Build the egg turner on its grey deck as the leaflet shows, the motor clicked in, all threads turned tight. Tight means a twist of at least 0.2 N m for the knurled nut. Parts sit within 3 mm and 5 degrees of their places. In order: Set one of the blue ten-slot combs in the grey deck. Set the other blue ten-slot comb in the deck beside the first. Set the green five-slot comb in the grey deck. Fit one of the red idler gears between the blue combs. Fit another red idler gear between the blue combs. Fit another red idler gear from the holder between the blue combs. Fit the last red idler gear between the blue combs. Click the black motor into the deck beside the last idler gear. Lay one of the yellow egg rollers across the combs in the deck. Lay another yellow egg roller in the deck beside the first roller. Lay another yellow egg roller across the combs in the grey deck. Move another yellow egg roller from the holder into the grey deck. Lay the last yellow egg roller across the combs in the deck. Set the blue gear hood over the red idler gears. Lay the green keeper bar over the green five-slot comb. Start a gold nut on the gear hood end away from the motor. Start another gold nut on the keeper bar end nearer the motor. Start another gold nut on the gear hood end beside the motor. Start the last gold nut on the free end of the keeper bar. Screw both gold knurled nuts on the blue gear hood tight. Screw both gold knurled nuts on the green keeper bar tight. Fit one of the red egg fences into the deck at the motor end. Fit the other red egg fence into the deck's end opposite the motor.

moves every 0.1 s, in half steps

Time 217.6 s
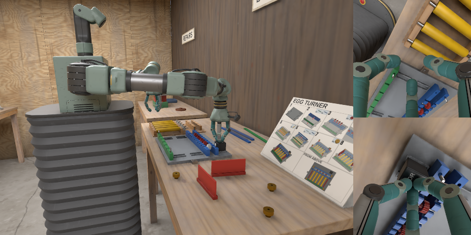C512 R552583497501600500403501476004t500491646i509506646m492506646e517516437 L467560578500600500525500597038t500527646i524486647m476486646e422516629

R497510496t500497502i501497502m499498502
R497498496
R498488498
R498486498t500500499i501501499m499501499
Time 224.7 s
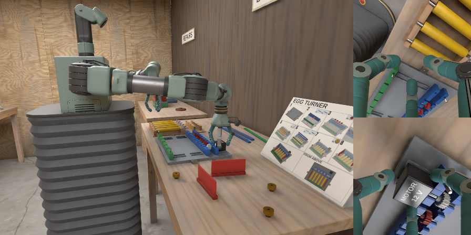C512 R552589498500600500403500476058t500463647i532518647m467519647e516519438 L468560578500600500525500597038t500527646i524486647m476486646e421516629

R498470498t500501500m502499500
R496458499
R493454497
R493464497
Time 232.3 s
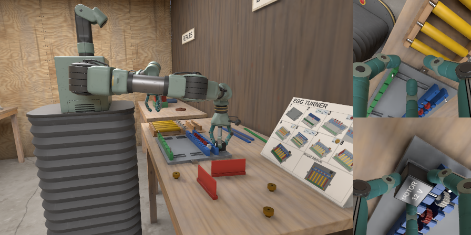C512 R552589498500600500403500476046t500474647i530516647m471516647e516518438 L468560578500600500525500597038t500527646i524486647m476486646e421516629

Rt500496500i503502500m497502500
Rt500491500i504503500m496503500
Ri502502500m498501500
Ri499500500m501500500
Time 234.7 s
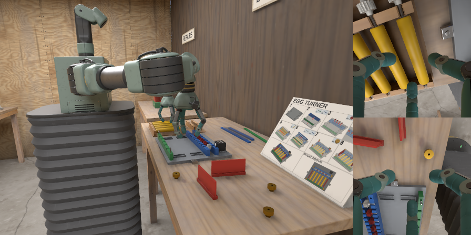C512 R510558441500600500403500525055t500464647i531518647m469518646e493505373 L487579585500600500540500408052t500534646i530483647m470483646e431513626

R445506431500514500500 L498530500500536500500
R464514458498508500500
R480512479
hold
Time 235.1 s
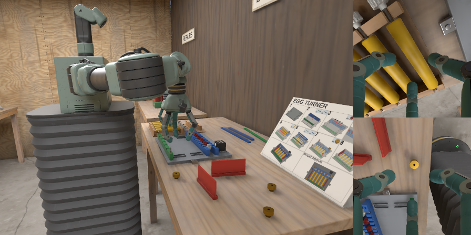C512 R503560432500600500405500531055t500464647i531518647m469518646e485506365 L487583585499600500525500403052t500534646i530483647m470483646e432515626

hold
hold
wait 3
R500500502
hold
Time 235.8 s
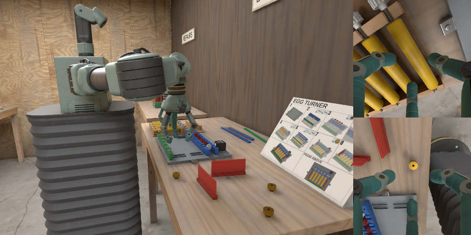C512 R502560432500600500405500531055t500464647i531518647m469518646e485506365 L487583585500600500525500403052t500534646i530483647m470483646e432515626

hold
hold
L500510500500500498500
L500524500
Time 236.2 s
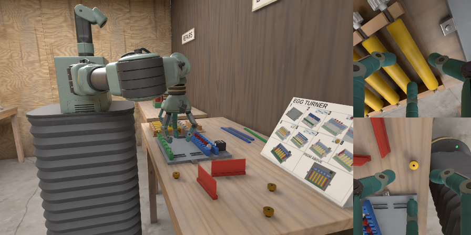C512 R503560433500600500405500531055t500464647i531518647m469518646e485506365 L488584585500600500525500403052t500534646i530483647m470483646e432515626

L500536500
L498542500
L500536500
L498528500
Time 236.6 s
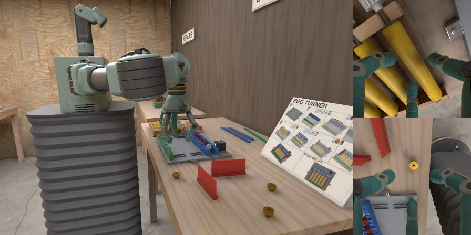C512 R503560433500600500405500531055t500464647i531518647m469518646e485506365 L488590585500600500525500403052t500534646i530483647m470483646e432518625

L498516498
L498508498
hold
hold
hold
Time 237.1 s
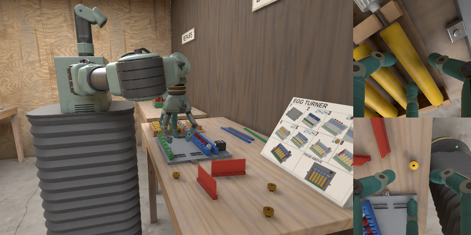C512 R503560433500600500405500531055t500464647i531518647m469518646e485506365 L488592585500600500525500403052t500534646i530483647m470483646e432519625

Lt500490500i495503500m505503500
Lt500488500
Lt500488500
Lt500494500
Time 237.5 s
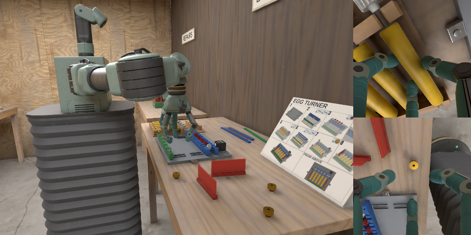C512 R503560433500600500405500531055t500464647i531518647m469518646e485506365 L488592585500600500525500403040t500524647i526485647m474485647e432519625

Lt500494500i498501500m502501500
Lt500492499i497502499m503502500
Lt500489498i497504499m504504500
Lt500488496i496505498
Lt500488494i496506498m504506499
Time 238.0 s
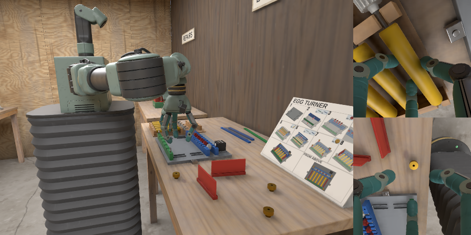C512 R503560432500600500405500531055t500464647i531518647m469518646e485506365 L488592584500600500525500403037t500522648i525485647m475485647e432519625

Lt500487493i496507498m504507498
hold
hold
hold
L498488500
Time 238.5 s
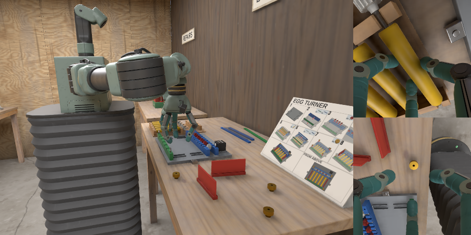C512 R503560432500600500405500531055t500464647i531518647m469518646e485506365 L488592584500600500525500403037t500522647i525485647m476485647e432519625

L498474500
L500456498
L501440492
L501424469
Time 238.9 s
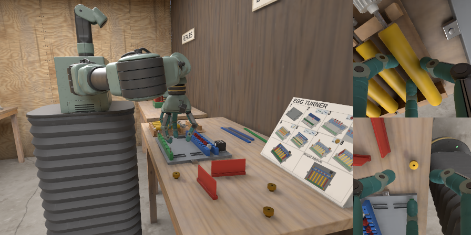C512 R503560433500600500405500531055t500464647i531518647m469518646e485506365 L488587584500600500525500403037t500521647i525485647m476484647e432516625

R498498498 L500418441
L494430410
L492452386
L510480374
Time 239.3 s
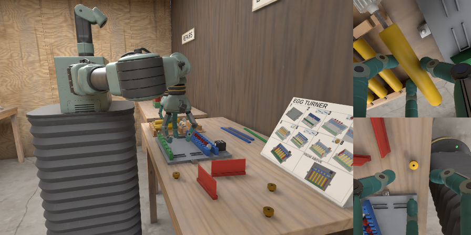C512 R503560433500600500405500531055t500464647i531518647m469518646e485506365 L488576572501600500525500403036t500521647i525484647m476484647e439512623

L534502372
L557520376
L565534387
L557546408
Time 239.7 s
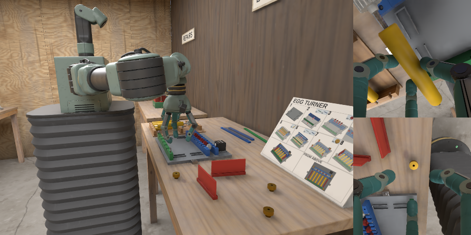C512 R503560432500600500405500531055t500464647i531518647m469518646e485506365 L495577552500600500525500403036t500521647i525484647m476484647e457515611

L541554436
L524542463
hold
hold
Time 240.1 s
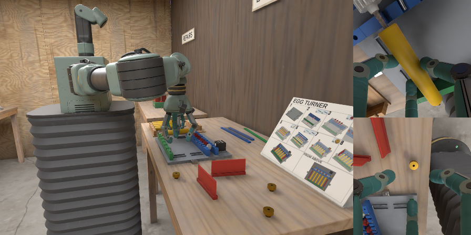C512 R503560432500600500405500531055t500464647i531518647m469518646e485506365 L500585544500600500525500403036t500521647i525484647m476484647e465520604

hold
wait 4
L496496503
hold
hold
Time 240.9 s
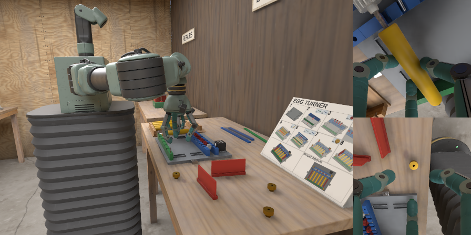C512 R503560432500600500405500531055t500464647i531518647m469518646e485506365 L500585544500600500525500403036t500521647i525484647m476484647e464520604

L498498500
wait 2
L500504498
L499508496500500502500
L499510496
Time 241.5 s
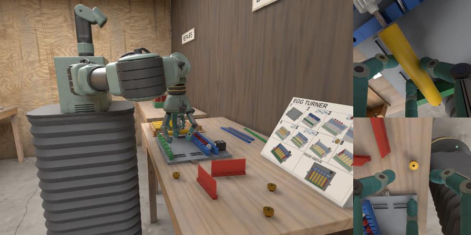C512 R503560432500600500405500531055t500464647i531518647m469518646e485506365 L501586543500600500525500403036t500521647i525484647m476484647e465520604

hold
L498506498
L498506500
L498508500
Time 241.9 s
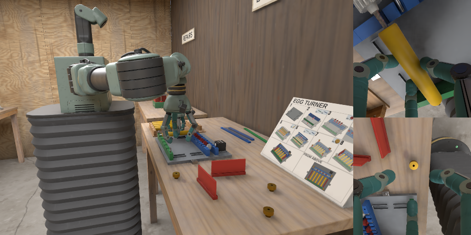C512 R503560432500600500405500531055t500464647i531518647m469518646e485506365 L501587543499600500525500403036t500521647i525484647m476484647e465521603

L498510500
L498510500
L498512500
L498510500
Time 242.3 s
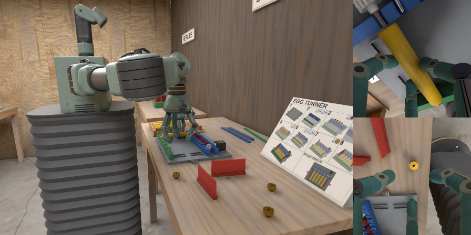C512 R503560432500600500405500531055t500464647i531518647m469518646e485506365 L501589543499600500525500403036t500521647i525484647m476484647e465522603

L498508500
hold
L498502500
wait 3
Lt500499500i500501500m500501499
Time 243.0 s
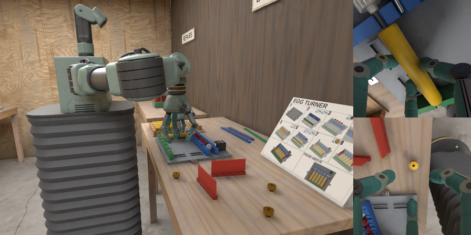C512 R503560432500600500405500531055t500464647i531518647m469518646e485506365 L501590543499600500525500403036t500521647i525484647m476484647e465523603

Lt500500501m500501500
Lt500501500i501500500m499500500
Lt500501499i502499500m498499500
Lt500502499i503499500m497499500
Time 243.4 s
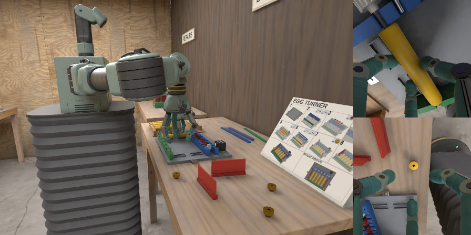C512 R503560432500600500405500531055t500464647i531518647m469518646e485506365 L501590543499600500525500403040t500523647i525483647m475483647e465523603

Lt500504499i504498500m496498500
Lt500512500i508497500m493497500
Li505498500m496499500
Lt500507500i502500499
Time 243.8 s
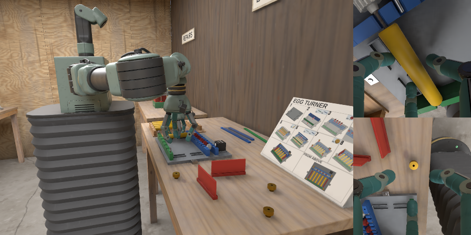C512 R503560432500600500405500531055t500464647i531518647m469518646e485506365 L501590543499600500525500403055t500533647i532481647m469481647e465523603

Li499501500m500501500
Lm501501499
Li499501500
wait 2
L498480498i499501500m500501500
L496462503
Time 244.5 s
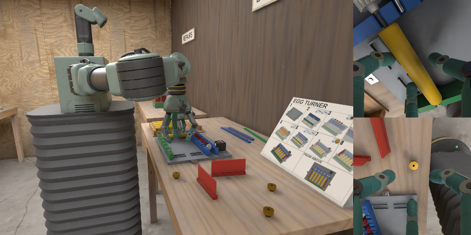C512 R503560432500600500405500531055t500464647i531518647m469518646e485506365 L501589543499600500525500403054t500535646i530482647m470482646e465523603

L492442522
L484438548
L472450582
L463470610
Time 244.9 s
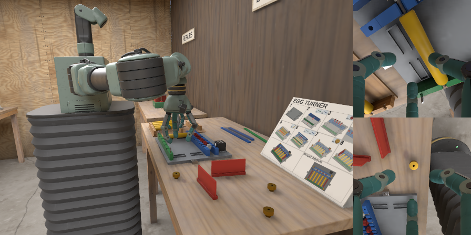C512 R503560432500600500405500531055t500464647i531518647m469518646e485506365 L498580551500600500525500403053t500535646i530483647m470483646e461517608

L458486627
L457492634
L457494636
L455496636502500500500
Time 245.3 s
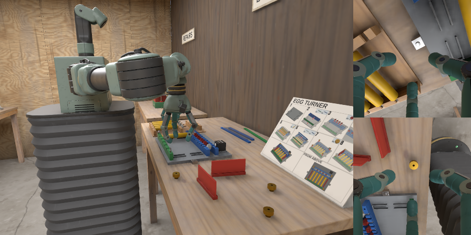C512 R503560432500600500405500531055t500464647i531518647m469518646e485506365 L492579573500600500525500403053t500535646i530483647m470483646e444513620

L455498634
L458502629
L464516606
L474530580
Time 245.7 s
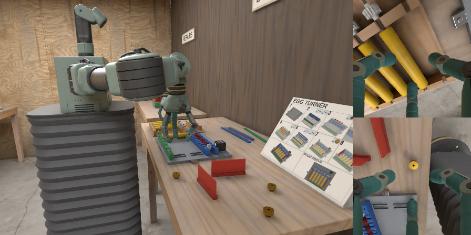C512 R502560433500600500405500531055t500464647i531518647m469518646e485506365 L486580593500600500525500403053t500535646i530483647m470483646e427512627

L482530546
hold
hold
hold
hold
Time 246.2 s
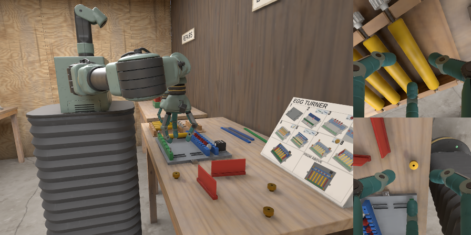C512 R503560433500600500405500531055t500464647i531518647m469518646e485506365 L485584597500600501525501403053t500535646i530483647m470483646e423513628

hold
hold
L500500498
hold
hold
L500498498
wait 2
L498508498500502498500
L498520498498502498500
L498534500
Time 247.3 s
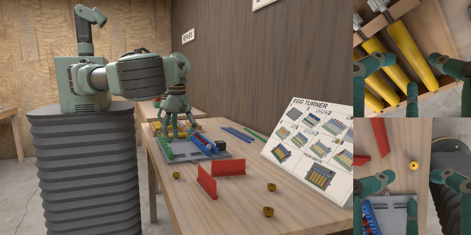C512 R503560433500600500405500531055t500464647i531518647m469518646e485506365 L485585597500600500524500403053t500535646i530483647m470483646e423514628

L498540500
L500536500
L498530498
hold
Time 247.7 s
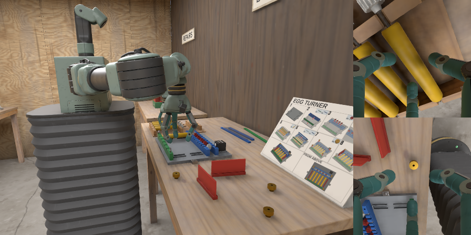C512 R503560433500600500405500531055t500464647i531518647m469518646e485506365 L485591597500600500524500403053t500535646i530483647m470483646e424516628

hold
hold
hold
Lt500491500i495503500m505503500
Lt500488500
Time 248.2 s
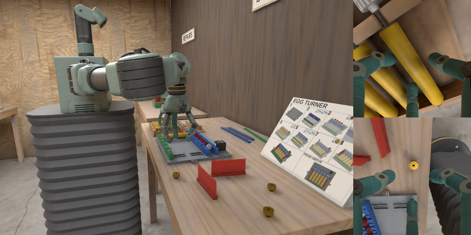C512 R503560433500600500405500531055t500464647i531518647m469518646e485506365 L485592597500600500524500403051t500533647i529483647m471483646e424517628

Lt500488500
Lt500493500
Lt500494500i498501500m502501500
Lt500491499i497502500m503502500
